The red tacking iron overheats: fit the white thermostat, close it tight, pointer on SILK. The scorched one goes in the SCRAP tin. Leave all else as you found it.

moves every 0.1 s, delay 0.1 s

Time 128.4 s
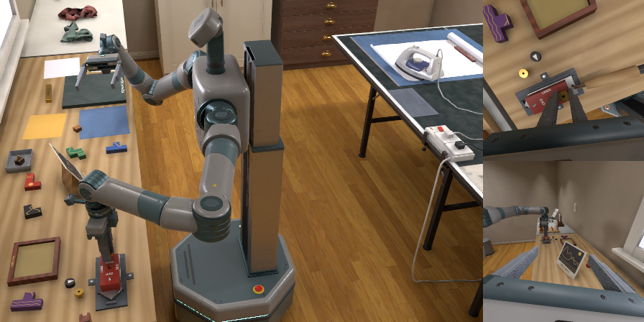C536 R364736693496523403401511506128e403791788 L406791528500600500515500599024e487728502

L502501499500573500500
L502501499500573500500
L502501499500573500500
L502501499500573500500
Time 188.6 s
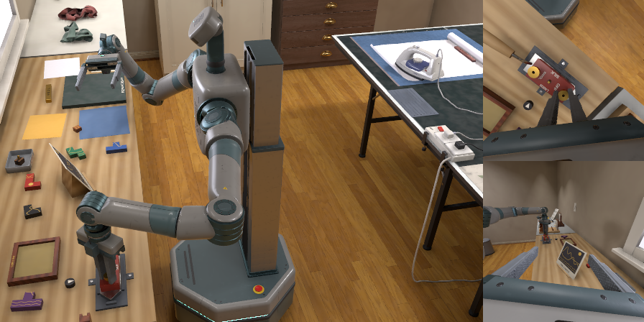C536 R364736693496523403401511506128e403791788 L410792506500600501587500451023e495730502

L502499501500501500514
hold
hold
hold
L500498501
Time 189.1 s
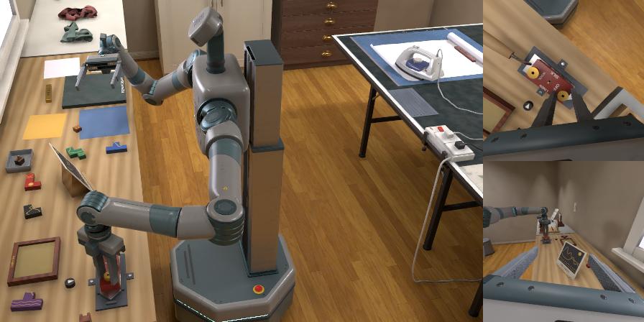C536 R364736693496523403401511506128e403791788 L411792506500600501587500450037e495730502

L500495501
L500491501
L501485501500498500500
L499480501499491501500
L492477502497472501500
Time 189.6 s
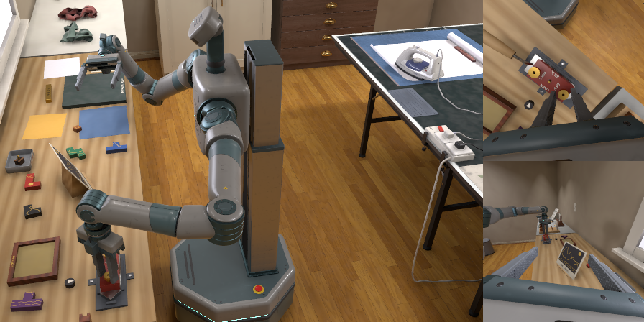C536 R364736693496523403401511506128e403791788 L410790507500600501587500451037e495730502

L484478504496453502505
L479483506495440502500
L476488506495435503500
L475493506495433505500
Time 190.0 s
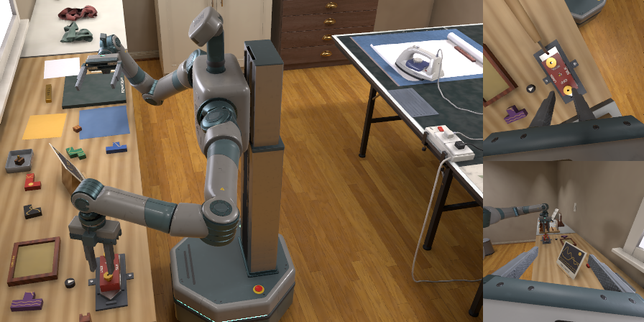C536 R364736693496523403401511506128e403791788 L406783507499600497600501493042e490731502

L475497505495433506500e472506502
L476500506495433508500
L477501506495433509500
L478503506496433510500
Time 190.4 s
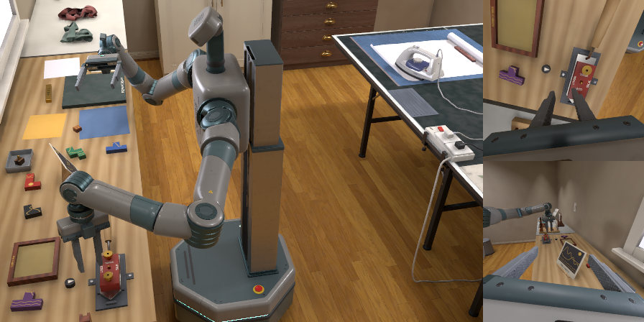C536 R364736693496523403401511506128e403791788 L397782509499599490576508565042e480733502

L478505505496433511500
L478507505496433512500
L478509505496432513500
L479511506496431515500
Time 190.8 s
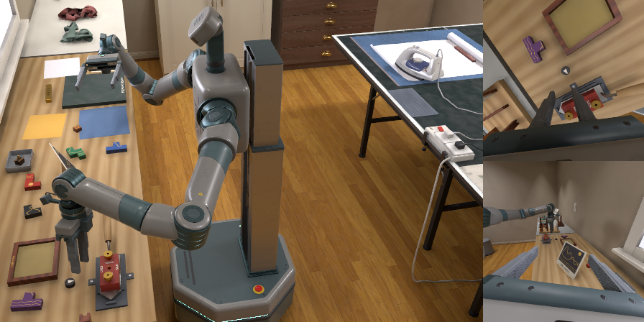C536 R364736693496523403401511506128e403791788 L390784510498599483507517598042e472736504

L480513505496431516500e475511507
L481517505496431517500
L483521504496432518500
L487523504497438517500
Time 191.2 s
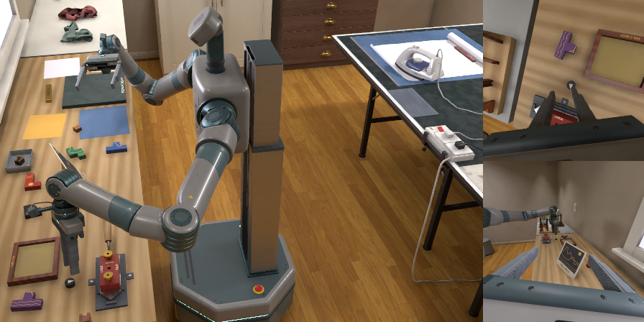C536 R364736693496523403401511506128e403791788 L382788511497597476432516571042e464740506

L492523502498448516500
L496517502498465511500
L499509501499481506500
hold
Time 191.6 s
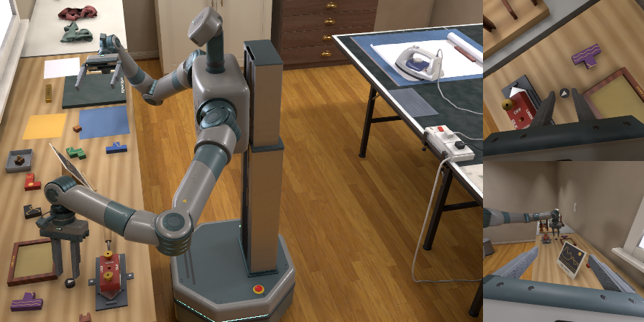C536 R364736693496523403401511506128e403791788 L379796512497596471401502516042e461746507

hold
hold
hold
L501504500500496501500
L502510500500492501500
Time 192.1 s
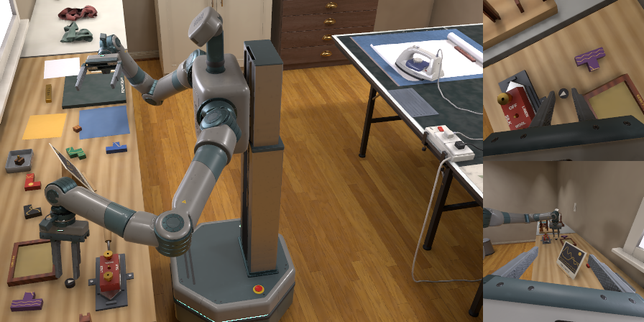C536 R364736693496523403401511506128e403791788 L378797512497595470400500510042e461746507

L502515500500491500500
L501517500500493500500
L501514501500496500500
L501509501
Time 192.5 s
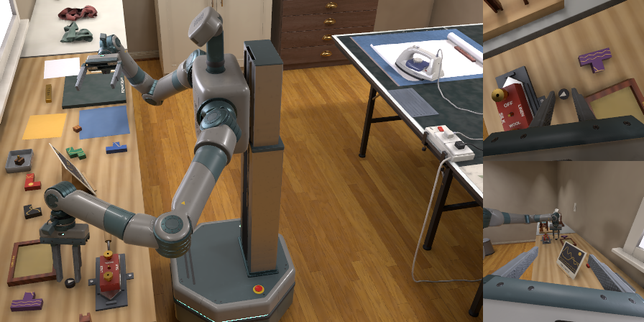C536 R364736693496523403401511506128e403791788 L379801512499596470400500501042e460748508

L501505500
L501502500500499500481
hold
hold
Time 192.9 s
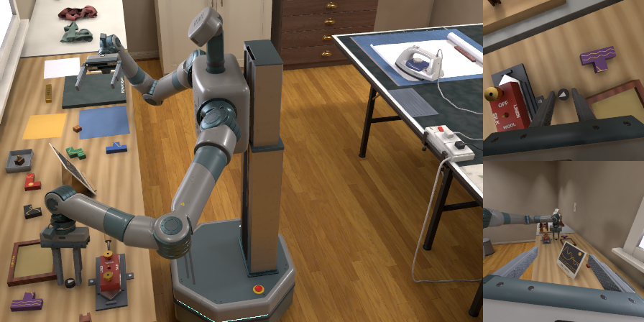C536 R364736693496523403401511506128e403791788 L379804512500596470400500499042e460749508

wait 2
L501496501
L501492501
L502486501499501500500
L504479501
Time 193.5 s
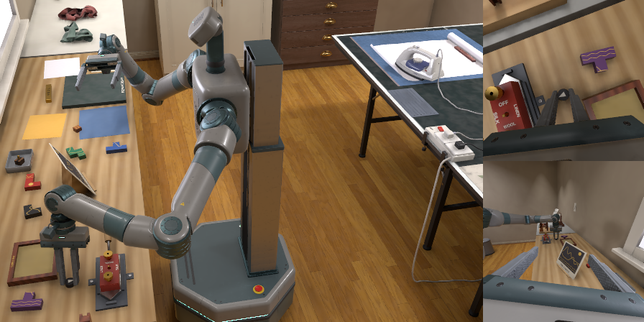C536 R364736693496523403401511506128e403791788 L379804512500596470400500499028e460749508

L511469502500503500500
L520460503500504500500
L537457506500506500500
L553460509500507500500
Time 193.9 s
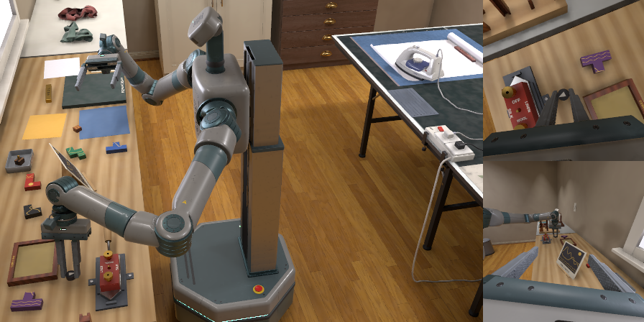C536 R364736693496523403401511506128e403791788 L381795513499595470400499502028e462746507

L563473510500507500500
L565487510501506499500
L551502509501505499500
L532511506
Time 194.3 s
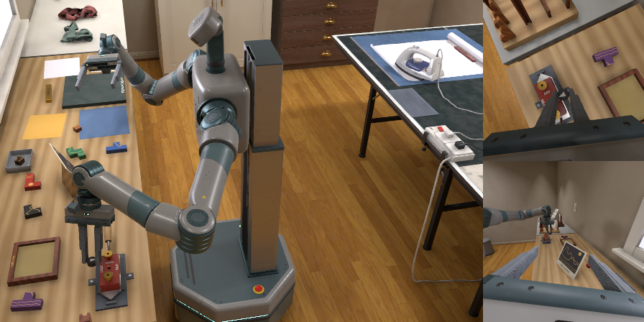C536 R364736693496523403401511506128e403791788 L400785516496595469400499510028e479738503

L516511504
hold
hold
hold
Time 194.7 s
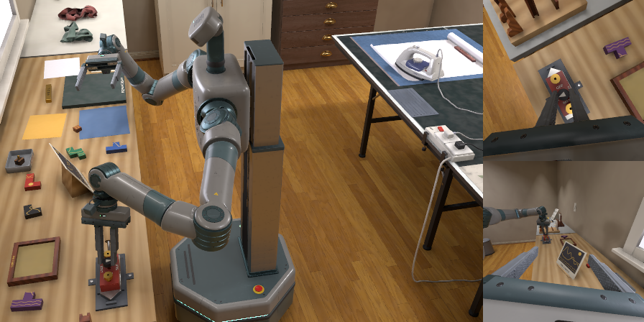C536 R364736693496523403401511506128e403791788 L408788518496595470401500512028e487735502

hold
hold
L500500500
L500501500500501500500
L500502500
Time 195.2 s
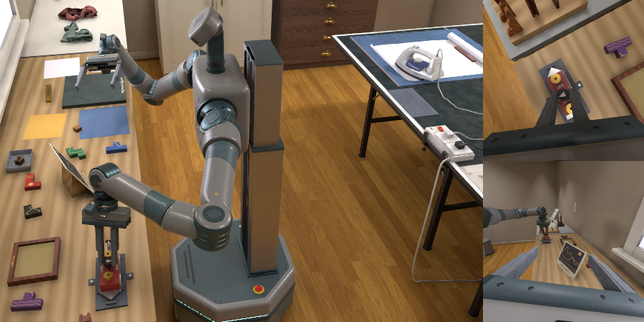C536 R364736693496523403401511506128e403791788 L408788518496595470401500512028e487735502

L500503500
L500504500
L500505501
L500505501
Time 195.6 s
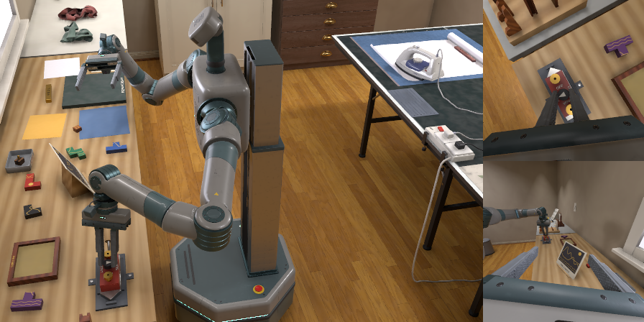C536 R364736693496523403401511506128e403791788 L408789517496595470401500513028e487736502

L501505501
L501505501
L501504501
L501503501
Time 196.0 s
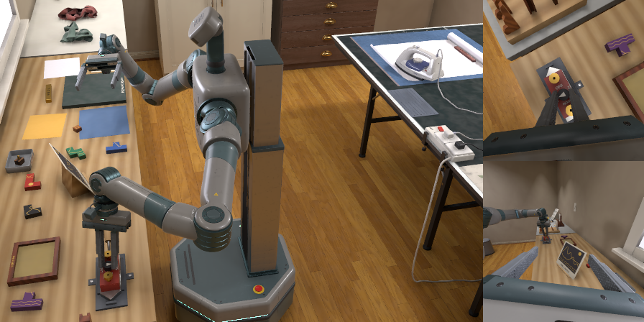C536 R364736693496523403401511506128e403791788 L408791518496595470401500513028e488736502

hold
hold
L501500500500500500515
hold
hold
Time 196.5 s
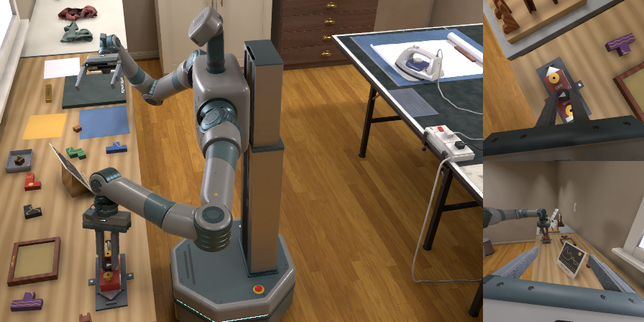C536 R364736693496523403401511506128e403791788 L408792518496595470401500513029e488736502

hold
hold
L501496501
L501493501
L501486501
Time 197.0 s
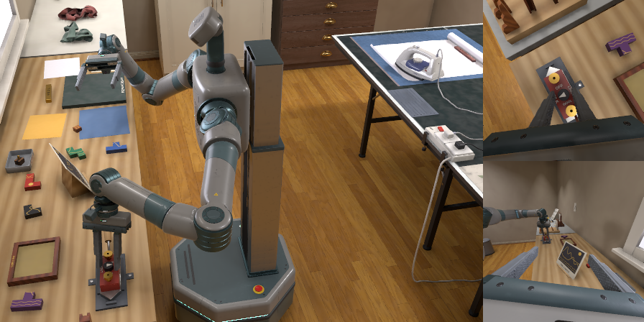C536 R364736693496523403401511506128e403791788 L408792517496595470401500513043e488736502

L501479501500502500540
L501467501500505501540
L501455502501508502540
L503441503501513504540
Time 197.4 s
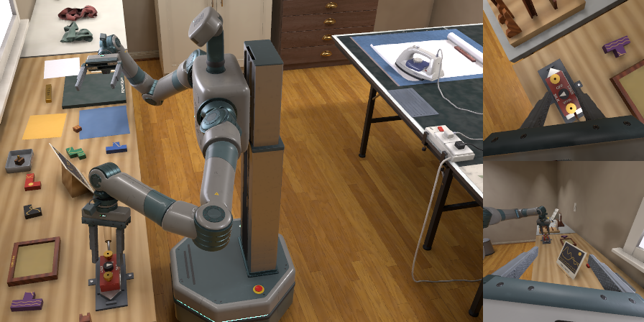C536 R364736693496523403401511506128e403791788 L408786518495595471401499515078e487735502

L505432505502516505540
L509430509502517505511e509482498
L513434512502516504500e505485500
L513450513502512502500e502490501
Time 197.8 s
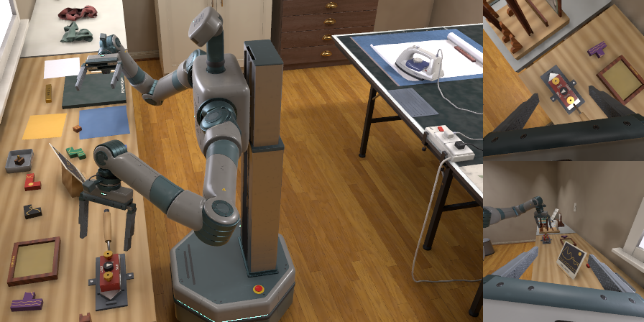C536 R364736693496523403401511506128e403791788 L409765519485595474405494531128e491730502

L511466512501508501500e499494501
L507482508
L504492504500502500500
hold
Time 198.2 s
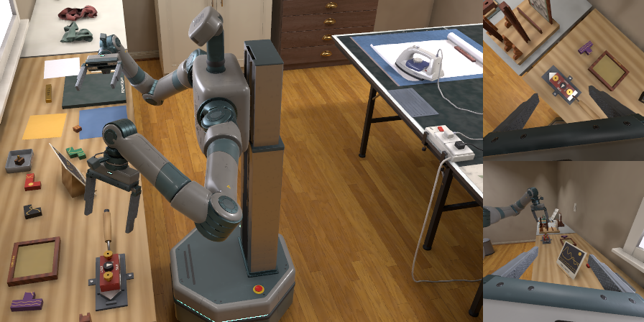C536 R364736693496523403401511506128e403791788 L412751523480595477410491542128e491726502

hold
hold
hold
hold
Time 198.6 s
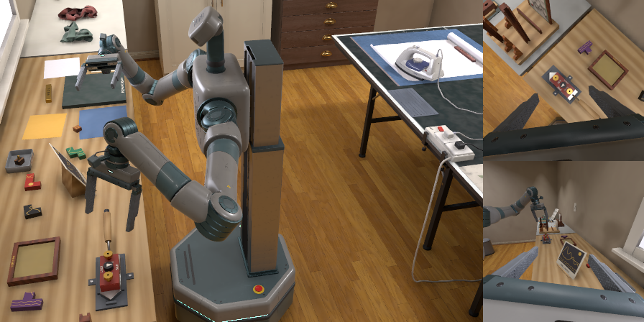C536 R364736693496523403401511506128e403791788 L413751523480595477410492543128e492726502

hold
hold
hold
hold
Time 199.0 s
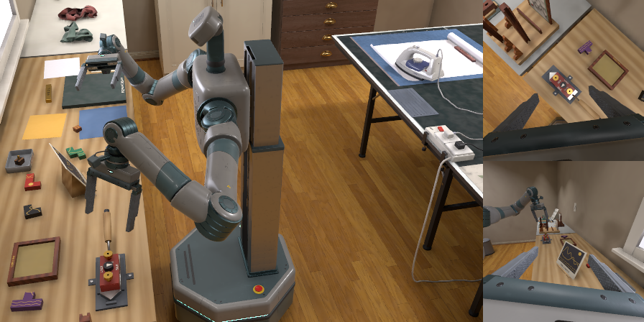C536 R364736693496523403401511506128e403791788 L413751523480595477410492543128e492726502

done
